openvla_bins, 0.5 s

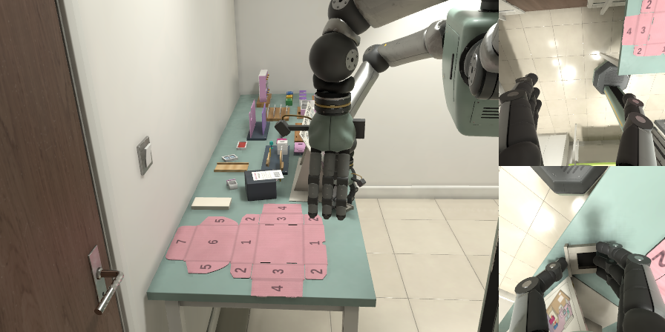R 333 136 1647, 5 92 40, -80 28 -53, 39, tips 0 -31 145, 23 29 147, 0 25 146, -23 29 147. L 145 42 826, 5 92 40, 25 -40 88, 126, tips 0 76 145, 23 -74 147, 0 -74 147, -23 -74 147. Base. Camera 814, -5 -92 -40

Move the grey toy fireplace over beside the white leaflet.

128 128 128 128 128 128 115 128 114 130 128 140 129 128 140 128 128 140 129 128 128 128 128 128 128 255 128 128 128 128 128 128 128 128 128 128 128 128 128 128 128
